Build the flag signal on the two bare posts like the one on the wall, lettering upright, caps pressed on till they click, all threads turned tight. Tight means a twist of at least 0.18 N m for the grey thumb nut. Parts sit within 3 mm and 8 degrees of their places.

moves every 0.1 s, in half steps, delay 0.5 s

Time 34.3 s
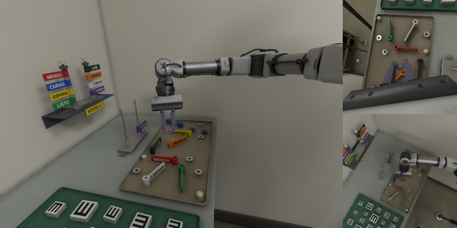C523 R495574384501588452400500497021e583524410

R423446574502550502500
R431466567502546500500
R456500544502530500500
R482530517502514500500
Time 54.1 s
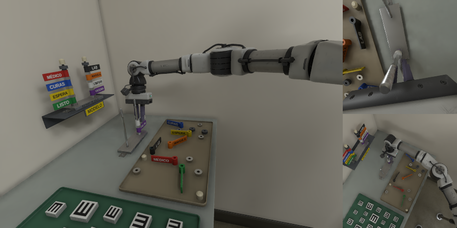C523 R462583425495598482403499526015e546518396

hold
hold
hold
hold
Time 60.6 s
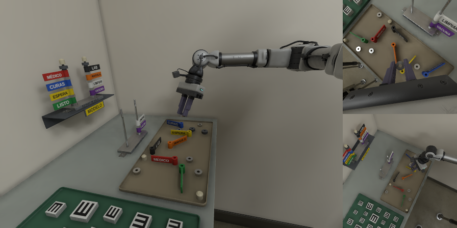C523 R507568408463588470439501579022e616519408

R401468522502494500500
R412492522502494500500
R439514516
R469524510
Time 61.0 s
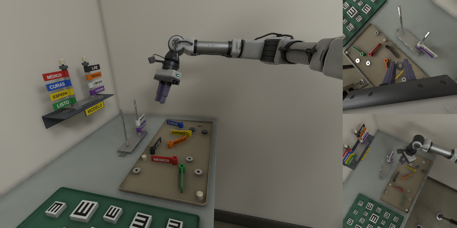C523 R485554413464588468434501575022e592512411

R491524506500500502500
R499516504
R502508502
hold
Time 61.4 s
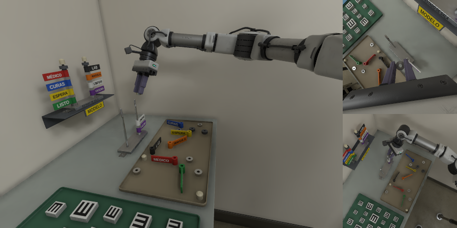C523 R464547417466588466431501572022e566508406

hold
hold
hold
R500504500
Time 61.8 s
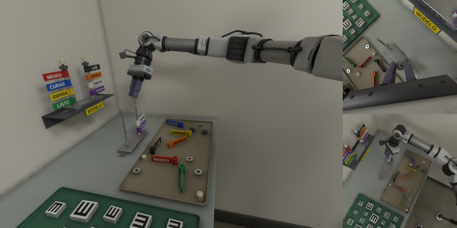C523 R459551419466588466430500572022e562510405

R500508500
R500510500
R500510500
R500512500
R500512500
R500512500
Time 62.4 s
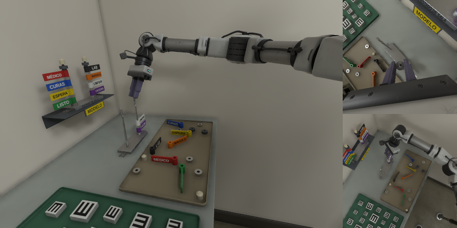C523 R460552419466588466430500572022e562510405

R500510500
R500510500
R500510500
R500512500
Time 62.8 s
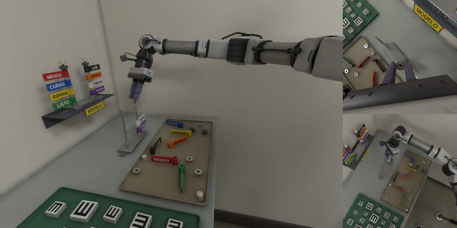C523 R460554419466588466430500572022e562511405

R500512500
R500512500
R500510500
R500510500
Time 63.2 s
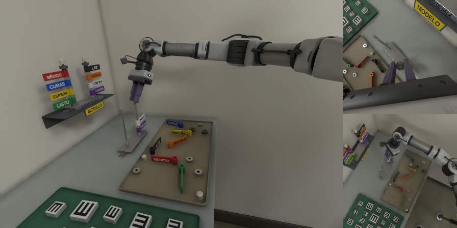C523 R460556419466588466430500572022e562512405

R500512500
R500510498
R501506494
R502502498
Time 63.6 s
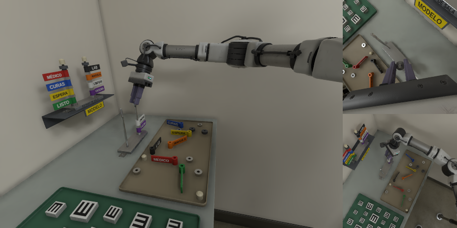C523 R459559419466588466430500572022e562514405

R502502502
R500500500
hold
hold
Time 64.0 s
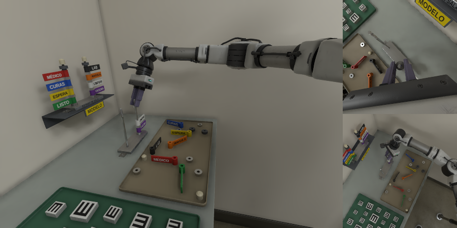C523 R460561419466588466430500572022e563515405

hold
hold
hold
R500502502
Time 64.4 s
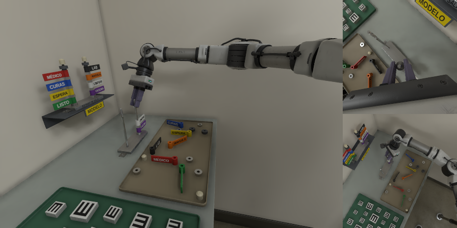C523 R459561418465587466430500572022e563515405

R497504504
R500504498
R506504493
R504502501
R503502505
R501502504
R500504500
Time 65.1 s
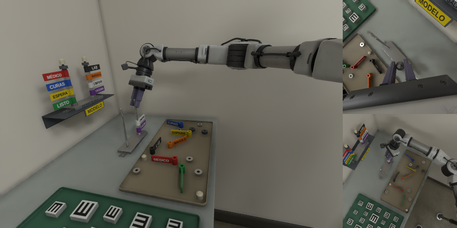C523 R459562419466587466430500572022e562515405

hold
hold
hold
R502510500
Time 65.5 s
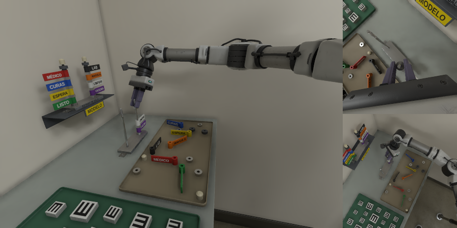C523 R459562419465587466430500572021e563515405

R502524502
R502542502
R502552502
R502550502
R502540502
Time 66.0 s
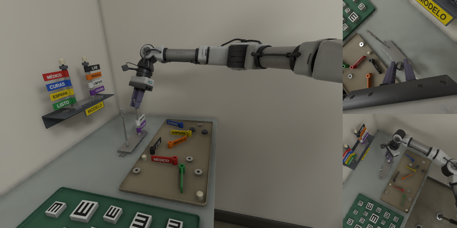C523 R459563419465588466430500572021e563516405

R502528500
R502518502502500498500
R502514502
R502514502
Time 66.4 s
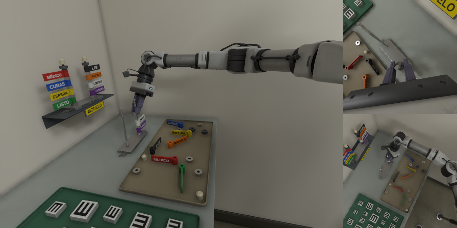C523 R459570419465587466430500572021e563520405

hold
hold
R502506502
R502502502500500498511
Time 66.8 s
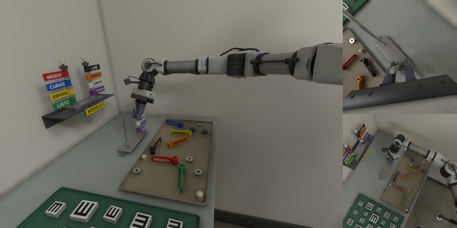C523 R459577419466588466430500572021e562523405

R502500502
hold
hold
hold
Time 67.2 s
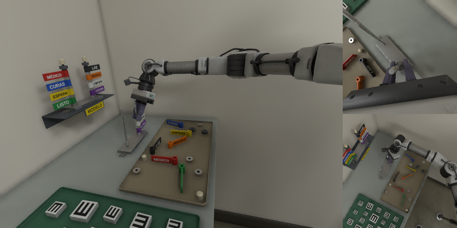C523 R459577419465587466430500572021e562523405

hold
hold
R509488508500498500500
R518478520505492497500
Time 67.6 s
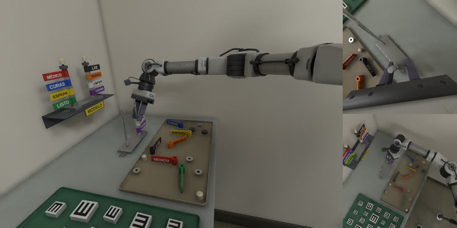C523 R460577419466588466430500572032e562523405

R523476537522472484500
R519480545539450471493
R508502539549438469500
R498526530550438474500
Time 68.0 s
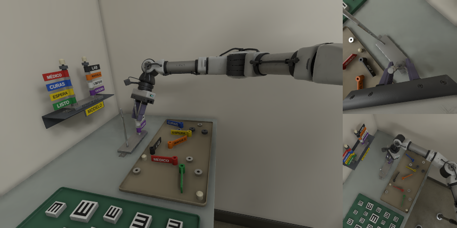C523 R460577419466588466430500572032e562523405

R496538520536456483500
R496538509518480492500
R500530502507494497500
R500518500502498498475
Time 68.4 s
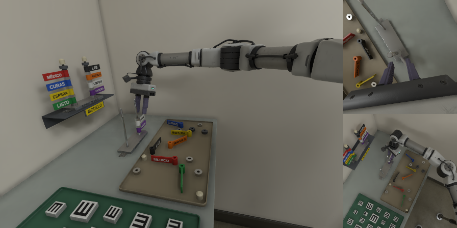C523 R464573427486597479414498551030e555516402

R500508500
hold
R500502500
hold
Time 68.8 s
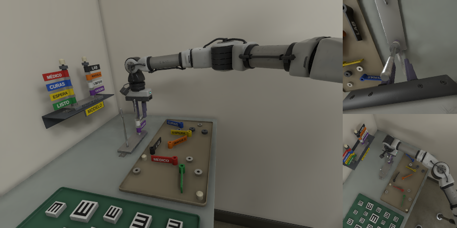C523 R463581430499600498404500526025e546514397

hold
R500502500500500502512
hold
hold
hold
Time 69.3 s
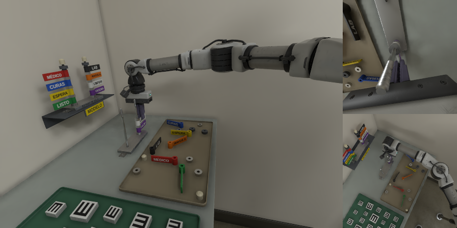C523 R463582430500600499403500526004e546515397

hold
hold
hold
hold
R501484504500504498500
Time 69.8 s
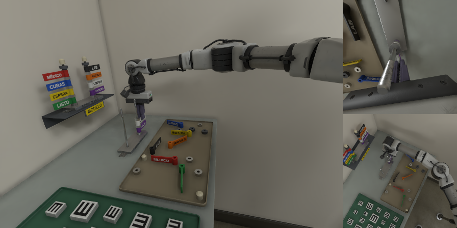C523 R463582430499600499403499526011e547515397

R506466511500514498516
R522452523500536500500
R542452525500552500500
R552474486500540500500
R556500438
R560514408500504500500
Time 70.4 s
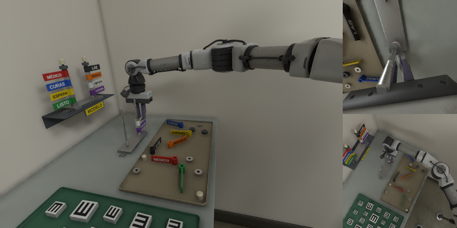C523 R463581431499600499404500527016e546515397

R562516397
R564518391
R566520391
R562524398
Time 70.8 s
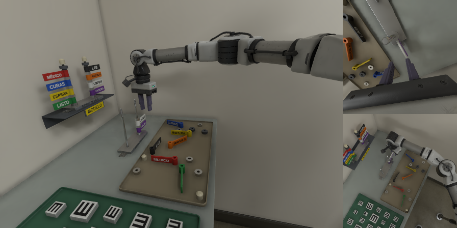C523 R471573433499600499415500553032e555509402

R554528407
R539534432
R519538467
R504534489
